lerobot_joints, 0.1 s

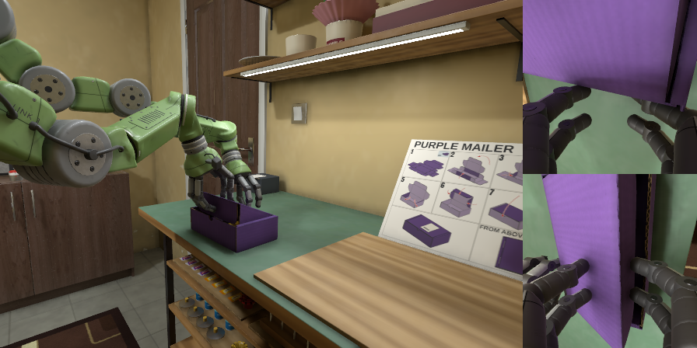R joints -32 -16 63 65 25 -111 -115, 519 14 941, 39 1 -92, -92 -1 -39, 41, tips 18 -28 147, 18 29 147, -18 29 147, -18 -29 147. L joints -2 36 40 3 59 -94 -65, 647 49 892, 0 -50 -87, -1 87 -50, 40, tips 18 28 147, 18 -28 147, -18 -28 147, -18 28 147. Torso joints 755. Base. Camera 115 -653 1136, 63 76 -16, 77 -64 1
{"right_j1.pos": -31.8, "right_j2.pos": -15.9, "right_j3.pos": 62.6, "right_j4.pos": 64.5, "right_j5.pos": 24.6, "right_j6.pos": -111.2, "right_j7.pos": -114.9, "right_grip.pos": 33, "right_thumb_x.pos": 18.4, "right_thumb_y.pos": -28.5, "right_thumb_z.pos": 147.1, "right_index_x.pos": 18.4, "right_index_y.pos": 28.6, "right_index_z.pos": 147.0, "right_middle_x.pos": -18.4, "right_middle_y.pos": 29.2, "right_middle_z.pos": 147.0, "right_ring_x.pos": -18.4, "right_ring_y.pos": -28.7, "right_ring_z.pos": 146.9, "left_j1.pos": -2.4, "left_j2.pos": 36.5, "left_j3.pos": 39.5, "left_j4.pos": 2.7, "left_j5.pos": 58.8, "left_j6.pos": -94.2, "left_j7.pos": -65.0, "left_grip.pos": 31, "left_thumb_x.pos": 18.3, "left_thumb_y.pos": 27.8, "left_thumb_z.pos": 146.6, "left_index_x.pos": 18.4, "left_index_y.pos": -27.7, "left_index_z.pos": 147.1, "left_middle_x.pos": -18.4, "left_middle_y.pos": -28.1, "left_middle_z.pos": 146.8, "left_ring_x.pos": -18.4, "left_ring_y.pos": 28.1, "left_ring_z.pos": 146.9, "t1.pos": 755.1, "forward.pos": 0.0, "left.pos": 0.0, "turn_left.pos": 0.0}

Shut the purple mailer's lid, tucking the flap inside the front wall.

{"right_j1.pos": -33.9, "right_j2.pos": -20.5, "right_j3.pos": 60.4, "right_j4.pos": 70.3, "right_j5.pos": 17.7, "right_j6.pos": -104.0, "right_j7.pos": -116.1, "right_grip.pos": 21, "right_thumb_x.pos": 18.4, "right_thumb_y.pos": -27.7, "right_thumb_z.pos": 147.2, "right_index_x.pos": 18.4, "right_index_y.pos": 25.6, "right_index_z.pos": 146.0, "right_middle_x.pos": -18.4, "right_middle_y.pos": 25.0, "right_middle_z.pos": 146.0, "right_ring_x.pos": -18.4, "right_ring_y.pos": -28.3, "right_ring_z.pos": 146.0, "left_j1.pos": -2.5, "left_j2.pos": 36.1, "left_j3.pos": 40.0, "left_j4.pos": 2.7, "left_j5.pos": 58.7, "left_j6.pos": -94.2, "left_j7.pos": -64.7, "left_grip.pos": 32, "left_thumb_x.pos": 18.5, "left_thumb_y.pos": 27.9, "left_thumb_z.pos": 146.6, "left_index_x.pos": 18.4, "left_index_y.pos": -28.5, "left_index_z.pos": 147.4, "left_middle_x.pos": -18.4, "left_middle_y.pos": -28.4, "left_middle_z.pos": 146.9, "left_ring_x.pos": -18.4, "left_ring_y.pos": 28.3, "left_ring_z.pos": 147.0, "t1.pos": 755.0, "forward.pos": 0.0, "left.pos": 0.0, "turn_left.pos": 0.0}
